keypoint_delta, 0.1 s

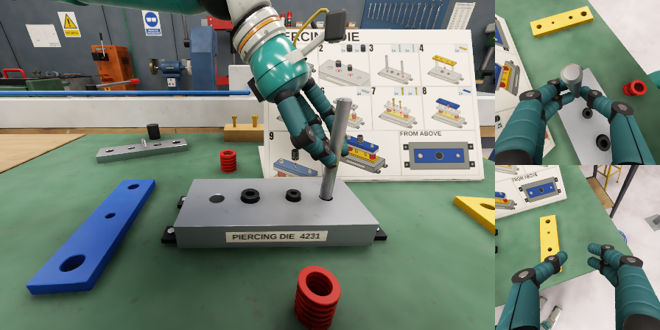R 412 75 65, 19 72 67, 96 1 -28, 30, tips 0 -24 146, 12 23 147, -12 23 146. L 103 100 243, 55 79 -27, -49 5 -87, 7, tips 0 11 145, 12 -14 146, -12 -12 146. Base. Head 46 26. Camera 1052, 0 44 90, 100 0 0

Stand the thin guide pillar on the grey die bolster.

R500500500496500501504500499t500501500i500500500m500500500 L500505500503500506496500494t500487494i500512495m500508497 B500500500
